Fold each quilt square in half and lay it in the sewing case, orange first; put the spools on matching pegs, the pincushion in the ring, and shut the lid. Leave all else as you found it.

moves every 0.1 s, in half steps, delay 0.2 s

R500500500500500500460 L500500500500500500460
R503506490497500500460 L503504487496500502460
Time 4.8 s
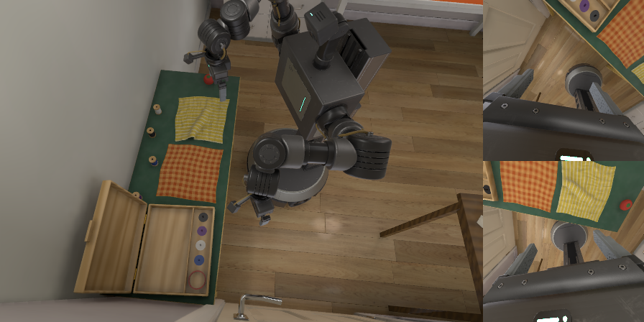C565 R487701416500600500466500594110e531635478 L521715312499600500466500594110e582650326

R507518472491500498460 L508510465493500505460e522498495
R512534448484502497460 L515518437487500510460e541496494
R518548427477504497460 L521524411480498515463e555504483
R522552412471504497468 L523530395474498520500
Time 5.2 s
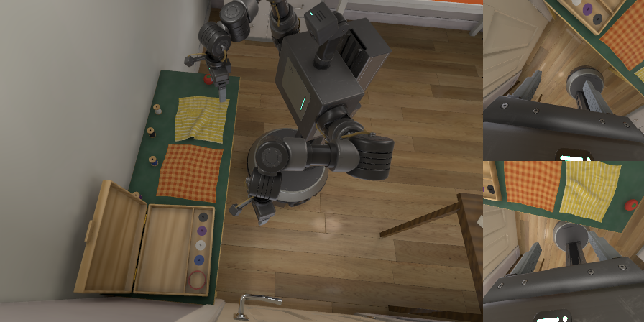C565 R488703413501600496466504594085e529636479 L522717308497600497466502594075e584650325

R527552403467504493500 L525534387472498521500
R535550400465506492500 L525538387472498521500
R542544398465510487500 L526542389475498521500
R552532395461512481500 L523546395477496522500
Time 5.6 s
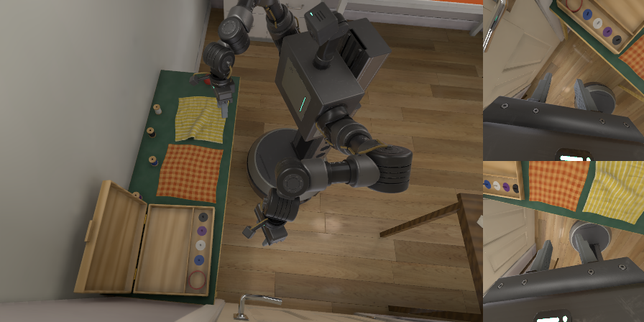C565 R493714395503597477469523592045e518640478 L526723287485597480464513592045e596653319

R560520392456516477500 L521552398476496527500
R566502394452518471500 L516556407474494528500
R569484399451522465500 L510558421478494531500
R565468411452522461500 L501556439479494532500
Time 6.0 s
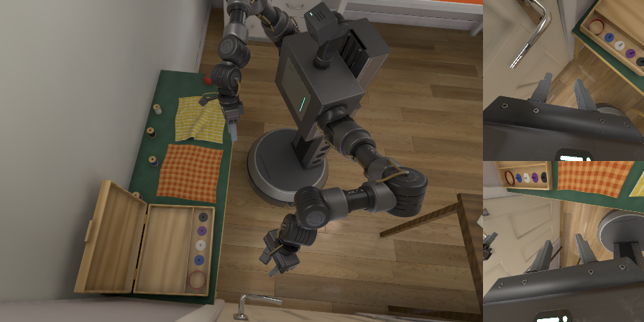C565 R503720374512587452482550585045e507648474 L531733266470589465458521588045e609665309

R556456425454522458500 L494554454482494532500
R545444436456524456500 L488552467485492531500
R537434445458524453500 L482550478488492531500
R528428456461524450500e464540499 L476546488490490531500
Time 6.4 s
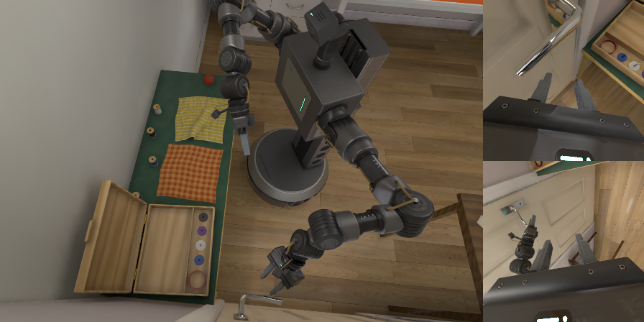C565 R516713357522562425511575566045e496658473 L531744254454575452450523584045e621684300

R521422465462524448500 L471542497490490531500
R507418475463524447500 L467538506493490531500
R495418483465524445500 L460534517496490533500e508598491
R484420492467522445500 L457528524498490532500
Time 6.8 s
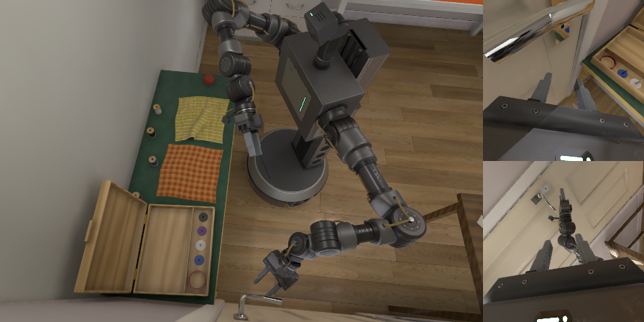C565 R521699348524532408547579540045e489666473 L526753252443561444440516578045e627704295

R473420498467522445500 L453524532500490531500
R462424508469522443500 L454520537502490530500
R453430513471522443500 L454516540504490529500
R445434520471520443500e476534511 L452510546506490531500
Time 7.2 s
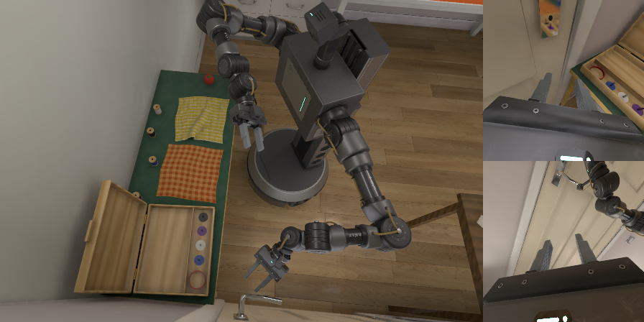C565 R517683347515502401579560513045e482674474 L517759257436547440433503574045e627723293

R439438525470520442500 L450506552509488530500
R431446531473520442500 L450502558509490530500
R423454535473520442500 L448498564512490530500
R417462541473520442500 L451494566514490527500
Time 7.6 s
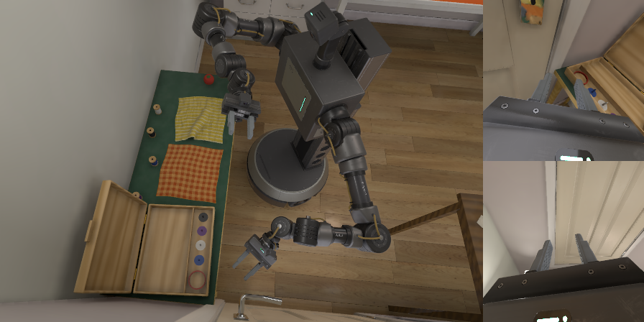C565 R506670351497480402597525492045e477682476 L508761267432537437428485568045e621743294

R414472546473518442500 L450486570514492527500e435572522
R407482551474518440500 L449484575517492527500e433566522
R403490553474520440500 L451480579517494527500e432558527
R405500557473520442500 L453476583520494526500e422566539
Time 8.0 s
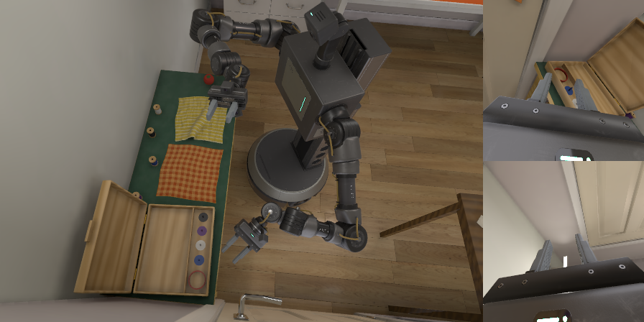C565 R489663359474468409596482479045e472690479 L498760280430529435429465561045e609760298

R402510560473520442500 L456472585522496523500e402590560
R401520564474520440500 L456468588522498523500e390588578
R403528565474520440500 L458462592522498523500e398560569
R406540568474520443500 L463460596524500522500e402548570
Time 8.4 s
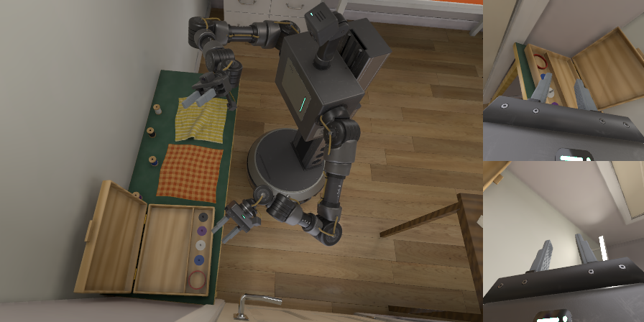C565 R467664372446470421573436474045e467704483 L487754299427527437436442551045e587779310

R409548568474520443500 L466458602526502519500e401544580
R413558569474520443500 L471454602527504517500
R418566570476520444500 L474452605526506516500
R426574569478520448500 L479450604523508516500
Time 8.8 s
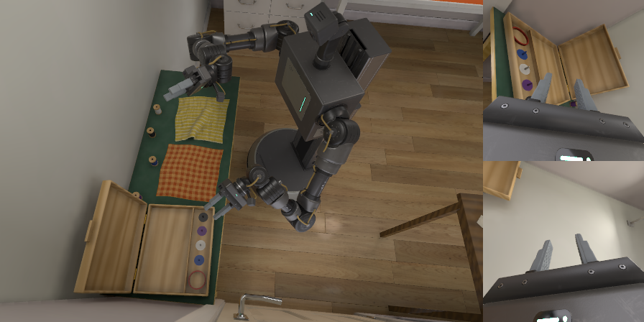C565 R451672384429481433543412480045e465719483 L481747316423527442444428541045e572787322

R436576566480520452500 L485450604520508514500
R447576562480520455500 L487450601521510512500
R449580562476522450500 L491452603524514512500
R452582562476524447500 L493452603527516511500
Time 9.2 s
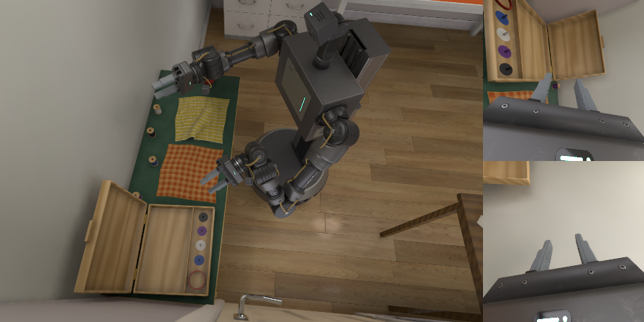C565 R436686398417499445507401491045e470743476 L477737337418528450453417531045e554788336

R456584560478522448500 L496452600525518510500
R465570549483518458500 L497458583519514508500
R477552535488514470500 L498468563513510506500
R488528518493508484500 L499480536507506504500
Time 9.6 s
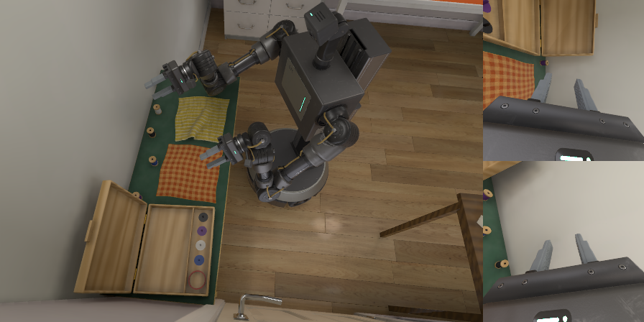C565 R427703410413522456472404508045e477757470 L476728357411529465463409520045e539786352

L500492516
hold
hold
hold
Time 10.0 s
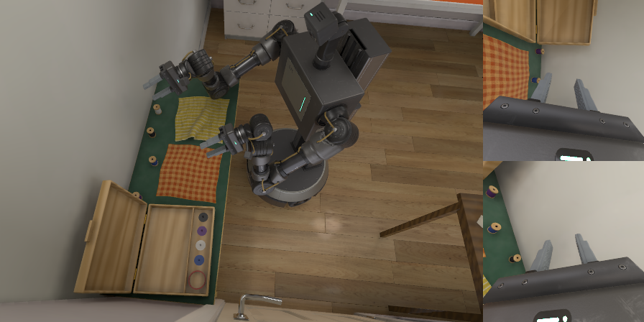C565 R424709414413529459463408514045e480762468 L476725364409529469465408517045e533783359

hold
R500500500
R500498500 L501498498
R500492500e501490498 L501492498e502492501
R500484500e501482498 L500484500e502484501
R502476501e501474498 L502476501e502476501
R502470501e500470500 L502470501e500470500
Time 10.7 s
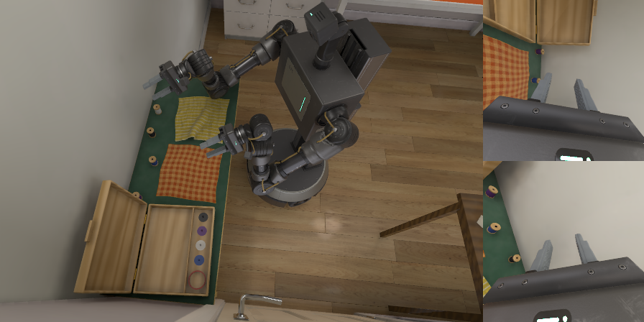C565 R424708414413529459463408514045e480761468 L476724364409529469465408517045e533782359

R500460500e500460500 L500460500e500460500
R500454500e500452500 L500454500e498454499
R500446500e500448497 L500446500e494448501
R502444501e499446494 L502444501e492446501
